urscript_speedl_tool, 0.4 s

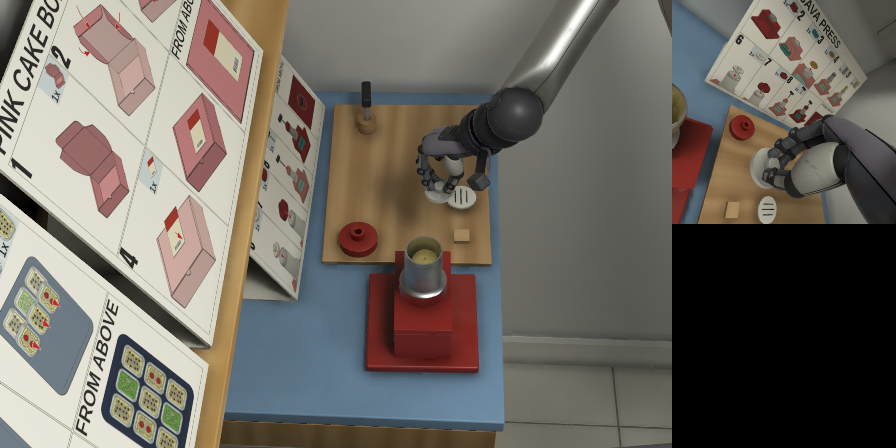R 94 1170 1071, 0 100 1, -83 0 56, 9, tips 12 28 105, 20 49 106, 5 50 105, -9 35 48. Base. Camera 1352, -3 76 65, 100 4 0

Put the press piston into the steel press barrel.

speedl(in_tool([0.189, -0.059, -0.070, -0.01, -0.01, -0.33]), a=5)
rq_move(255)
set_thumb([0.000, 0.000, 0.000])
set_index([0.000, 0.000, 0.000])
set_middle([0.000, 0.000, 0.000])
set_ring([0.000, 0.000, 0.000])
set_base([0.000, 0.000, 0.000])
